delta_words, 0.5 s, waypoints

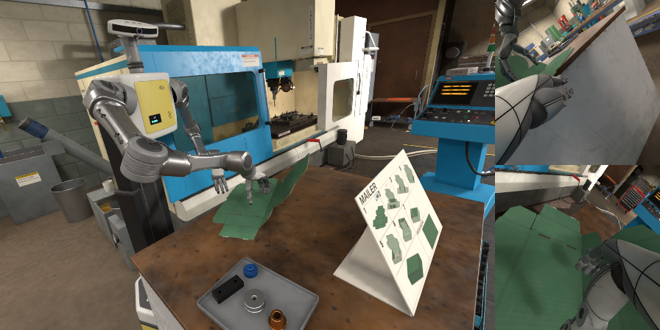R -5 501 907, 0 100 -1, 59 1 81, 90, tips 10 -2 133, 25 104 135, 7 104 135, -11 105 131. L -216 605 1171, 7 96 -27, -26 27 93, 38, tips 30 -104 101, 28 -151 109, 5 -165 111, -19 -156 106. Base. Camera 1404, -3 36 93, 100 9 0

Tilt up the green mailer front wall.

R left 3 down 39 away 3 tipaway 0t500500500i500500500m500500500r500500500 L right 2 down 14 near 3 tipaway 0 open 1t500500500i500497496m500500500 B500500500
